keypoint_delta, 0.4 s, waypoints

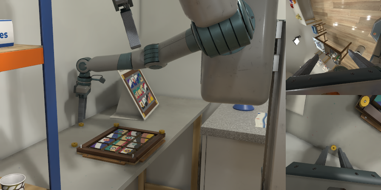R -292 497 1616, -10 99 0, -4 0 -100, 40. L -31 20 775, 23 64 -74, 20 71 67, 128. Base. Camera 539, 0 23 97, 100 -1 0

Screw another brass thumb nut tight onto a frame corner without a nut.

R498524499500501501500501501 L500500500 B500500500
